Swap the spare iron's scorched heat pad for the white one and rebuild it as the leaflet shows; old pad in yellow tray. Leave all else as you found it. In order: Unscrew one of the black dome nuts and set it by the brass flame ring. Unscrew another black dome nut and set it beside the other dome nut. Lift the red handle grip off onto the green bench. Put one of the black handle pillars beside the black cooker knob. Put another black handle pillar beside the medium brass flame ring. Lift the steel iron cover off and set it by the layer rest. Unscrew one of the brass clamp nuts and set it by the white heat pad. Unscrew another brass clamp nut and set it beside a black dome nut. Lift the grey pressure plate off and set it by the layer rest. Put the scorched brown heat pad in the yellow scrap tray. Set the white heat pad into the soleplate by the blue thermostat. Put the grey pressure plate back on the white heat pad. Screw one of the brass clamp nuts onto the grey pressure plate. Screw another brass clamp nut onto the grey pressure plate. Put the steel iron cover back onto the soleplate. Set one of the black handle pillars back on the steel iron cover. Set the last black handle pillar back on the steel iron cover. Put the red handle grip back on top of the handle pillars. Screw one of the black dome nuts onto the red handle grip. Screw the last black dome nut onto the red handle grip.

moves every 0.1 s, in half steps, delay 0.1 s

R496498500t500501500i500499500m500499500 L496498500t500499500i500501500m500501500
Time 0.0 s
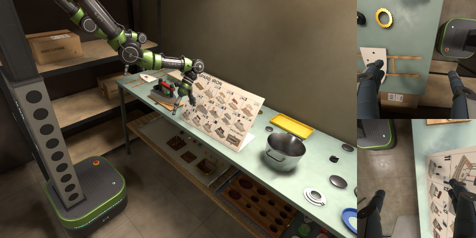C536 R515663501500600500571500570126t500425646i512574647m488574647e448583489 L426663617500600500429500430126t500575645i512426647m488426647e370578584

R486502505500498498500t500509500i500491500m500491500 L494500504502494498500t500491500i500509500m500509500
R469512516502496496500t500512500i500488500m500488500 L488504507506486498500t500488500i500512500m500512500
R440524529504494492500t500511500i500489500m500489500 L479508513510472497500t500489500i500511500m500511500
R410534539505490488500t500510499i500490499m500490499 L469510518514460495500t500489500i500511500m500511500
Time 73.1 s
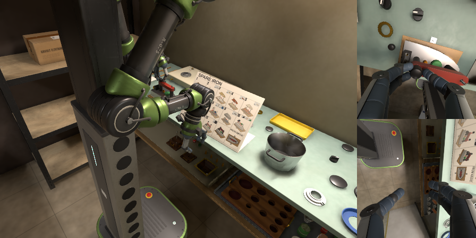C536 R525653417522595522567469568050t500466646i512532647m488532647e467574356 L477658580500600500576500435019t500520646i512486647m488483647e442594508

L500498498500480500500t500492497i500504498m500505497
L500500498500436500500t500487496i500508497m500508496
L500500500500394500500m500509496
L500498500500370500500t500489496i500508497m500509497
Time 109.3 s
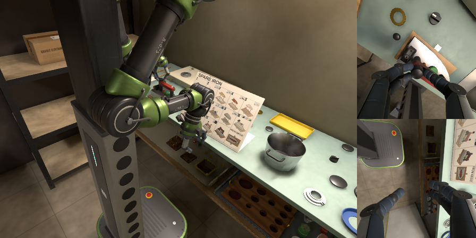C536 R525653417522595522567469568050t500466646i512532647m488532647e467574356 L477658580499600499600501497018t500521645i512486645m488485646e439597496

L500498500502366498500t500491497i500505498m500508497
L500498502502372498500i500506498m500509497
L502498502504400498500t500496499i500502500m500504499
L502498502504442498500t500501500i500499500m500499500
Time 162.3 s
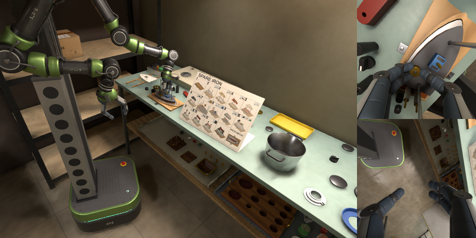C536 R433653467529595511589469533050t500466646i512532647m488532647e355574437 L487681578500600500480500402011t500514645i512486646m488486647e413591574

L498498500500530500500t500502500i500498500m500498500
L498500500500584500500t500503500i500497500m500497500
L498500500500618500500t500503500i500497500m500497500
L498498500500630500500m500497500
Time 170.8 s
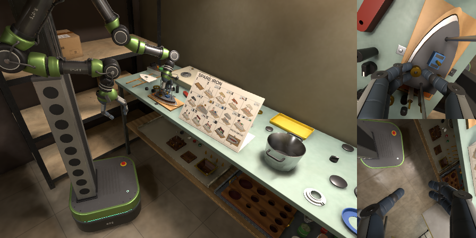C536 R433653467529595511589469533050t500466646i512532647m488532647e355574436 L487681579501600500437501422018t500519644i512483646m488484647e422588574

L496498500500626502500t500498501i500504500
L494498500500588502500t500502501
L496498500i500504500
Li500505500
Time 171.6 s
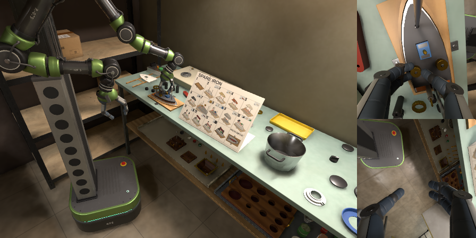C536 R433653467529595511589469533050t500466646i512532647m488532647e355574436 L487681579500600500413500450013t500516645i512487646m488486646e427585573

L498498500500372500500i500508497
L498498498500368500500t500489495i500509496m500510496
L498498498498374500500t500492497i500507497m500507497
L498498498498412498500t500497499i500502499m500502499
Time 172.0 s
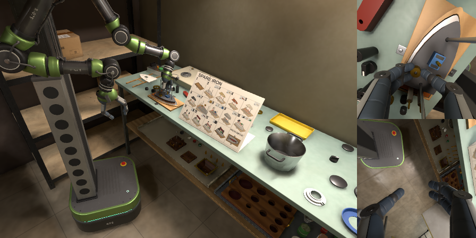C536 R433653467529595511589469533050t500466646i512532647m488532647e355574437 L487681579500600501472501404012t500516644i512487646m488486646e416590574

L498498500498460498500t500501500i500499500m500499500
L496498500500528498500t500503500i500498500m500498500
L496498500500584500500t500503500i500498500m500498500
L496498500500618500500
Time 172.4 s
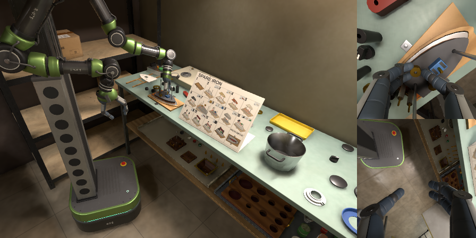C536 R433653467529595511589469533050t500466646i512532647m488532647e355574437 L487681579500600500471501404017t500518644i512485646m488484646e416590574

L498498500500630500500
L498498500500632500500t500499500
L498498500500626502500t500498501m500504500
L496496500500588502500t500497501
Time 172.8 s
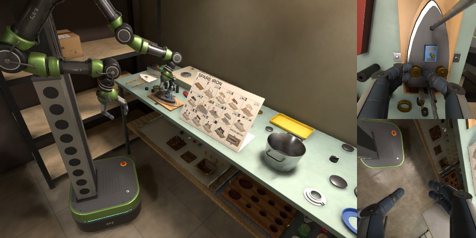C536 R433653467529595511589469533050t500466646i512532647m488532647e355574436 L487681579501600500412501453018t500518645i512484646m488483646e426585573

Lt500497501m500504500
Lt500499500i500501500m500501500
L498500500500494500500t500495498i500505499m500505498
L500500498500456500500t500491495i500509497m500509496
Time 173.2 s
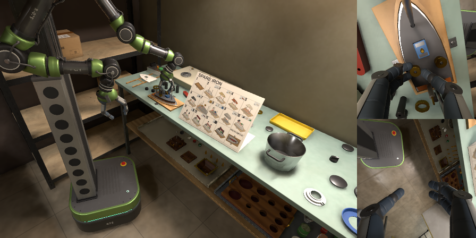C536 R433653467529595511589469533050t500466646i512532647m488532647e355574436 L487680579500600500405500470015t500517645i512484647m488484647e428584572

L500500498500412500500t500492496i500508497
L500498498500382500500t500492497i500507498
L500498498500372500500
L500498498500370500500m500507498
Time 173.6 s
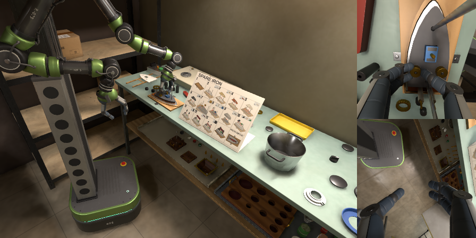C536 R433653467529595511589469533050t500466646i512532647m488532647e355574437 L487681579500600501431500428012t500516644i512486646m488486646e425586574

L500498498498376500500
L498496498498412498500
hold
L498498500500486500500t500491497m500508497
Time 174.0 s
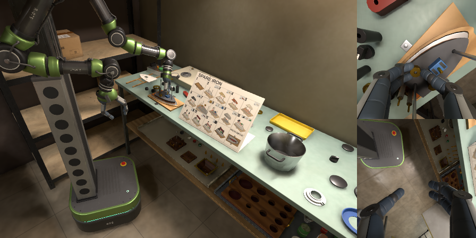C536 R433653467529595511589469533050t500466646i512532647m488532647e355574437 L487680579500600500491500400012t500515644i512486646m488486646e412592574

Lt500492497i500507497
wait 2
Li500506498
hold
Lt500496499i500503499m500504499
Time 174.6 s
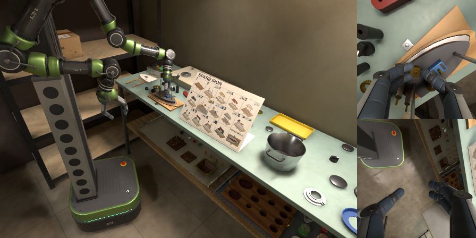C536 R433653467529595511589469533050t500466646i512532647m488532647e355574437 L487681579500600500492500400012t500516645i512486646m488486646e412592574

Lt500499500i500501500m500500501
L498498500500522500500t500502500i500499500m500498500
L498500500500566498500t500503500i500497500m500497500
L498500500500604500500
L496500500500626500500
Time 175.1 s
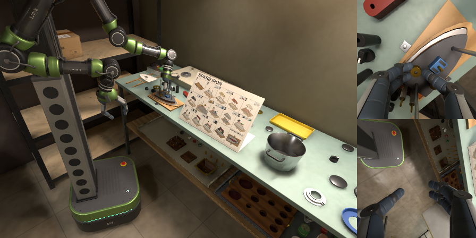C536 R433653467529595511589469533050t500466646i512532647m488532647e355574436 L487681579501600500462501408018t500519645i512484646m488483647e417590575

L496498500500632502500
L496498500500632502500
L496498500500608502500t500496500i500504500m500505500
L496498498500564502500
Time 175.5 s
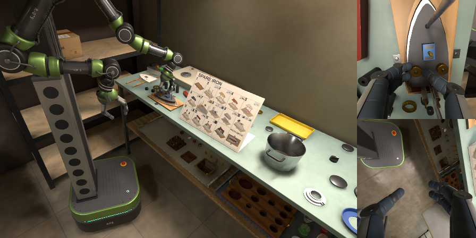C536 R433653467529595511589469533050t500466646i512532647m488532647e355574436 L487681579500600500408500460018t500519645i512483646m488484646e427585573

L498498498500526500500t500499500i500504500
L498498500t500499499i500502499m500502499
L498500500500476500500t500494497i500506497m500506497
L498500498500432500500t500488495i500509496m500509496
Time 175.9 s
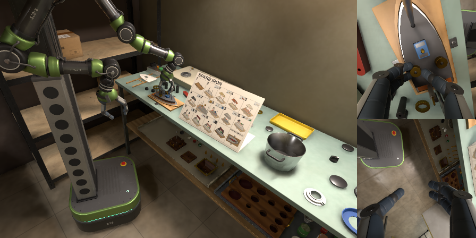C536 R433653467529595511589469533050t500466646i512532647m488532647e355574436 L487681579500600500405500468015t500517645i512485646m488485647e428584572

L498498498500394500500t500487495i500510496m500510496
L498498498500376500500
L500498498498370500500
L500498498498370500500t500489496
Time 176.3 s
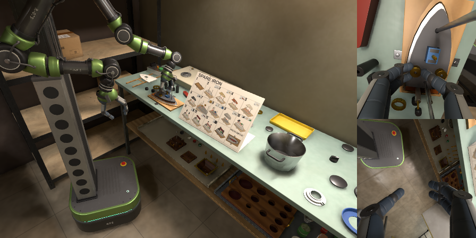C536 R433653467529595511589469533050t500466646i512532647m488532647e355574437 L487681579500600501446500416013t500516644i512485646m488486646e421588575

L500496498498392500500t500494498i500505498m500505498
L498496498500434500500t500501500i500500501m500501500
L498498500500496498500t500502500i500498500m500498500
L498498500500560498500
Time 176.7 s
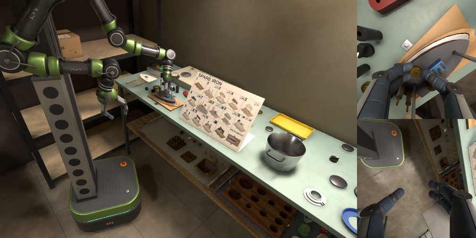C536 R433653467529595511589469533050t500466646i512532647m488532647e355574437 L487681579500600500489500401016t500517644i512484647m488484647e413592574

L498498500500604500500
L496498500500626500500
L496498500500632502500
L496498500500632502500
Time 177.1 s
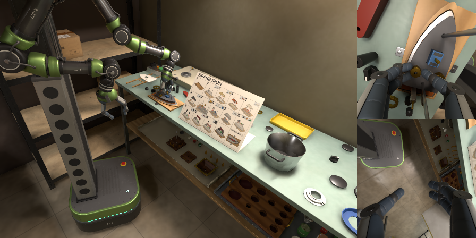C536 R433653467529595511589469533050t500466646i512532647m488532647e355574436 L487681579501600500429501430018t500518644i512483646m488484646e423587574

L496498500500608502500t500502501i500504501m500499500
L496498500500566502500
hold
Li500501499
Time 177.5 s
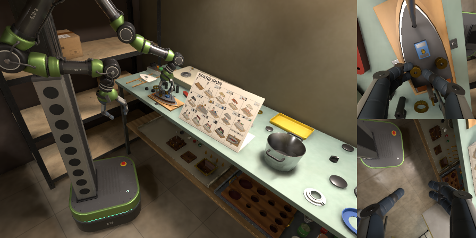C536 R433653467529595511589469533050t500466646i512532647m488532647e355574436 L487680579500600500404500471019t500520645i512485647m488483646e428584572

L498500500500474500500t500495499i500504498m500504499
L498500500500432498500t500490496i500508496m500508497
L498498500500394498500t500487495i500511496m500511497
L498498498500376500500m500509497
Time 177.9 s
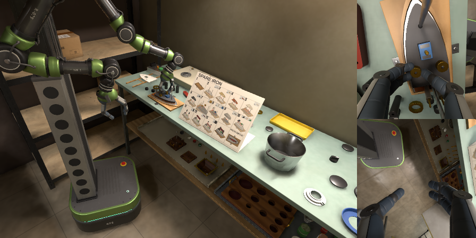C536 R433653467529595511589469533050t500466646i512532647m488532647e355574437 L487681579501600500418501443012t500516644i512487646m488486645e426586574

L498498498500370500500t500490496i500510496
L500498498498368500500m500508497
L498496498498390500500t500495499i500505499m500504499
L498496498498432500500t500501500i500499500m500500501
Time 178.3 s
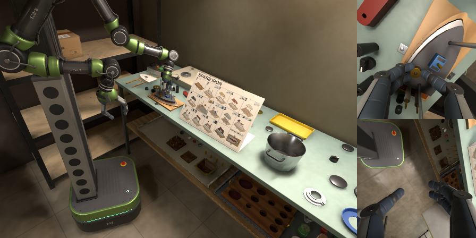C536 R433653467529595511589469533050t500466646i512532647m488532647e355574437 L487681579500600501479501402012t500516644i512488646m488486646e415591574

L498498498498494500500t500502500i500498500m500498500
L496498500500558498500
L496498500500604498500
L496498500500626500500
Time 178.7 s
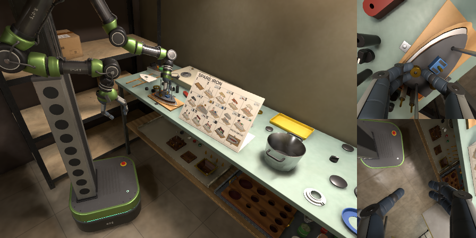C536 R433653467529595511589469533050t500466646i512532647m488532647e355574437 L487681579501600501462501408017t500518644i512485646m488484646e417590574

L498498500500630502500
L496498500500632502500
L496498500500608502500t500503501i500499500m500503501
L496498500500566502500
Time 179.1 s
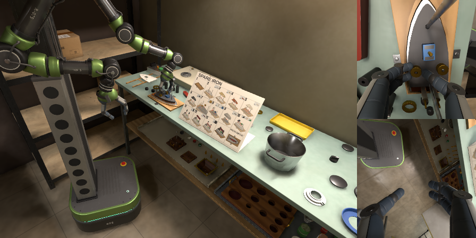C536 R433653467529595511589469533050t500466646i512532647m488532647e355574436 L487681579501600500412501453017t500518644i512485646m488484646e426586574

Lt500501501i500501500m500499500
L498498498500504500500t500494498i500506498m500503498
L498498498500476500500t500489496i500510497m500507496
L500498498500432498500t500488495i500511496m500509496
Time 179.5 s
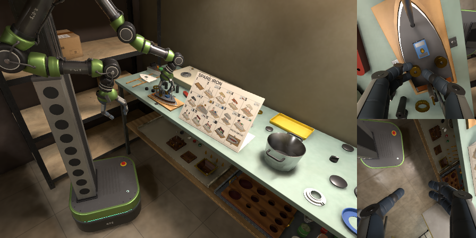C536 R433653467529595511589469533050t500466646i512532647m488532647e355574436 L487681579500600500405500468015t500517644i512485646m488485646e428584572

L500498498500396500500t500490497m500509497
L498498498500376500500t500495499i500505499m500505499
L500498498500370500500i500505499
L500498498500368498500
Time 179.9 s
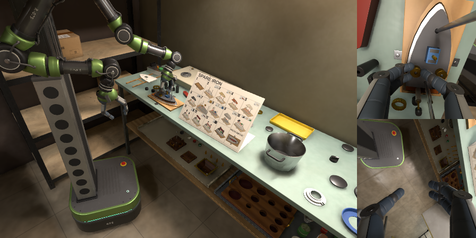C536 R433653467529595511589469533050t500466646i512532647m488532647e355574436 L487681579500600501446501416013t500516644i512487646m488486646e421588575

L498498498498392500500t500497499i500502499m500503499
L498498498498434500500t500500499i500499500m500501500
L496498500498496500500t500501500i500498500m500499500
L496500500500560498500
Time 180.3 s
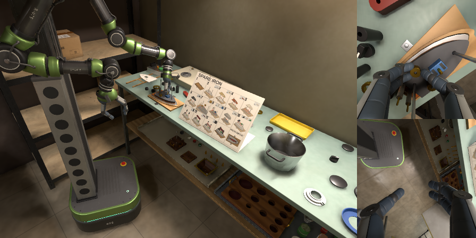C536 R433653467529595511589469533050t500466646i512532647m488532647e355574437 L487680578500600500491500400014t500517644i512486646m488484646e413592574

L496500500500604498500
L496500500500626500500i500501499
L498498500500632502500
L496498502500632502500i500502499m500501499
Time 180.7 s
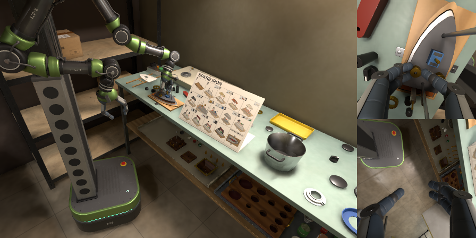C536 R433653467529595511589469533050t500466646i512532647m488532647e355574436 L487681579501600500437501423017t500518644i512484646m488484646e420588575

L496496500500608502500t500503502i500499501m500504501
L496496500500566502500m500503501
Lt500499500i500501500m500500501
L498500498500506500500t500492497i500506498m500504498
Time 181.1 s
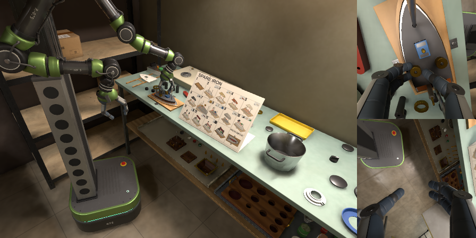C536 R433653467529595511589469533050t500466646i512532647m488532647e355574436 L487680579500600500404500471019t500520646i512483647m488485647e428584572

L498500498500474500500t500487495i500510496m500508496
L498500498500432500500i500510496m500509496
L500498498500394500500t500489496i500511496m500510496
L500498498500376500500i500510497
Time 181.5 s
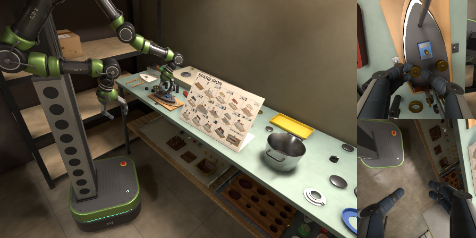C536 R433653467529595511589469533050t500466646i512532647m488532647e355574437 L487681579500600500418500442014t500516644i512486646m488486646e426585574

L500498498500370498500
L500498498500370498500i500509497
L500498498498392500500
L500498498498434500500
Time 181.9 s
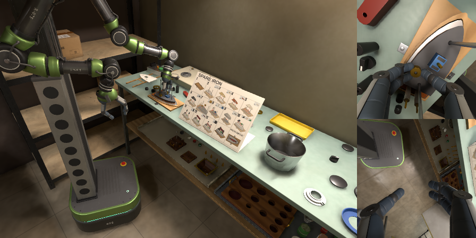C536 R433653467529595511589469533050t500466646i512532647m488532647e355574437 L487681579500600501473501404013t500516644i512486646m488486646e417590574

hold
hold
hold
hold
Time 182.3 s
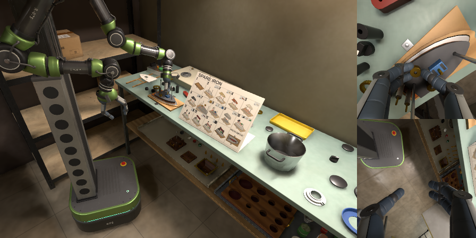C536 R433653467529595511589469534050t500466646i512532647m488532647e355574437 L487681579500600500493500400013t500516644i512486646m488486646e412592574

Lt500492497i500507497m500507497
L498498498500508500500t500497499i500502499m500503499
L498498500500544500500t500501500i500499500m500499500
L498498500502588500500t500502500i500499500m500499500
L498498500500620500500m500499500
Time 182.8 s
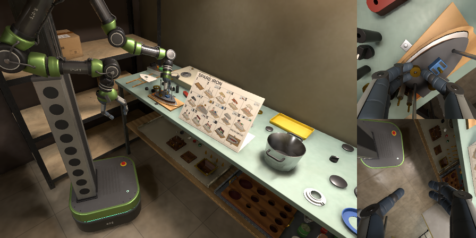C536 R433653467529595511589469533050t500466646i512532647m488532647e355574437 L487680579500600500471500404017t500518644i512484646m488484646e416590574

L496498500500630500500
L496498500500632502500
L496498500500626502500t500499501i500503500m500499500
L496498500500588502500t500503501i500504500
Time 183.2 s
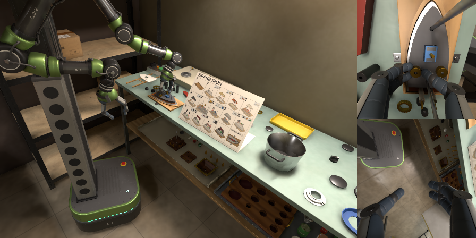C536 R433653467529595511589469533050t500466646i512532647m488532647e355574436 L487681579501600500412501453018t500519644i512484646m488483646e427585573

hold
Li500505500
L498500500500494500500t500495499i500503499m500503499
L498500500500456500500t500489497i500507497m500507498
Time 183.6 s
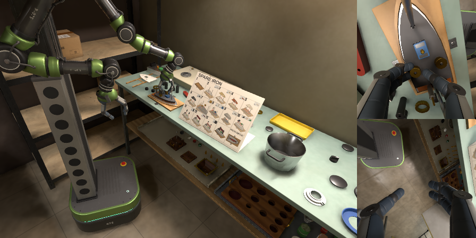C536 R433653467529595511589469533050t500466646i512532647m488532647e355574436 L487680579500600500404500471019t500521645i512486647m488483646e428584572

L498498500500412500500t500485495i500510496m500511497
L498498500500382500500i500509496
L498498500500372500500i500510496
L498498500500368500500t500489496m500509497
